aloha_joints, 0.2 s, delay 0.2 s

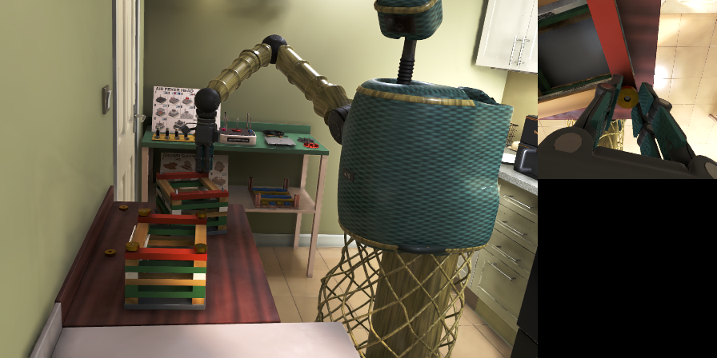R joints 161 63 11 129 105 67 73, 531 -408 169, 0 0 -100, -51 -86 0, 25. Torso joints 674. Base. Camera 990 1165 626, -40 -87 -29, -92 39 9
[2.817, 1.105, 0.187, 2.249, 1.826, 1.175, 1.281, 0.22, 0.674, 0.000, 0.000, 0.000]

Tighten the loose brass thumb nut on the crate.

[2.835, 1.023, 0.122, 2.246, 1.874, 1.088, 2.104, 0.00, 0.674, 0.000, 0.000, 0.000]
